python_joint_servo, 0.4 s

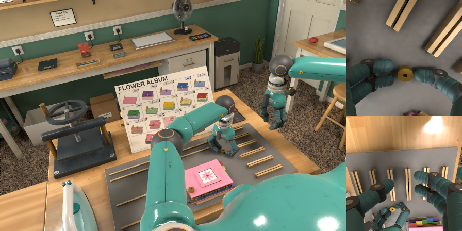R joints 92 83 -68 111 -78 91 51, 430 -292 1029, 1 1 -100, -100 1 -1, 30, tips 0 -24 145, 12 23 146, -12 23 147. L joints 100 8 -78 57 -92 84 -82, 487 -123 896, 1 0 -100, -87 -49 -1, 27, tips 0 23 130, 12 -21 131, -12 -21 131. Torso joints 471. Base. Camera -157 262 1638, 78 -23 -59, -35 -93 -10
right.servo_j([1.598, 1.446, -1.182, 1.938, -1.353, 1.583, 0.882])
right.gripper.move(0.030)
right.move_thumb(0.000, -0.024, 0.145)
right.move_index(0.012, 0.023, 0.146)
right.move_middle(-0.012, 0.023, 0.147)
left.servo_j([1.750, 0.139, -1.358, 0.987, -1.600, 1.469, -1.434])
left.gripper.move(0.027)
left.move_thumb(0.000, 0.023, 0.130)
left.move_index(0.012, -0.021, 0.131)
left.move_middle(-0.012, -0.021, 0.131)
torso.move(0.471)
base.move(0.000, 0.000, 0.000)

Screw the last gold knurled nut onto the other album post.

left.gripper.move(0.013)
left.move_thumb(0.000, 0.016, 0.130)
left.move_index(0.012, -0.013, 0.131)
left.move_middle(-0.012, -0.013, 0.131)
